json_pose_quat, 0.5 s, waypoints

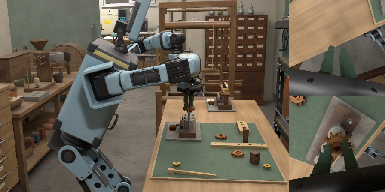R 452 -56 177, 0 0 -100, -82 -58 0, 23. L 428 348 263, 0 0 -100, -73 -69 0, 14. Base. Camera 254 -1863 671, -1 97 -24, 100 1 -3
{"right": {"position": [0.452, -0.056, 0.177], "rotation": [0.002, 0.888, -0.461, 0.002], "gripper": 0.023}, "left": {"position": [0.428, 0.348, 0.263], "rotation": [0.001, -0.918, 0.397, -0.001], "gripper": 0.014}, "base": [0.000, 0.000, 0.000]}

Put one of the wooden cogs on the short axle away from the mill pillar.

{"right": {"position": [0.452, -0.056, 0.162], "rotation": [0.000, 0.893, -0.450, 0.001], "gripper": 0.000}, "left": {"position": [0.428, 0.348, 0.262]}}
